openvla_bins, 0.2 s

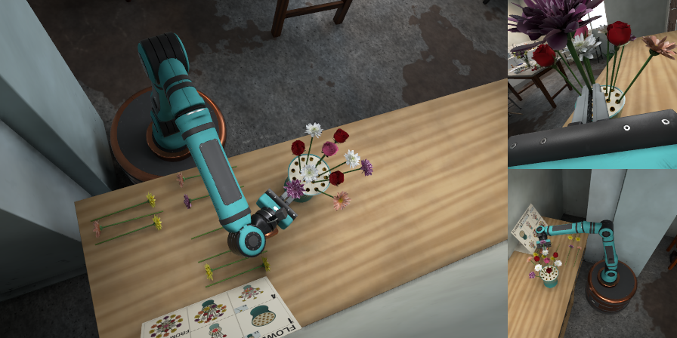R 128 56 973, 67 -61 43, 72 68 -15, 4. Base. Camera 1968, 11 -37 -92

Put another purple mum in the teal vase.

130 129 140 128 128 128 14 128 128 128
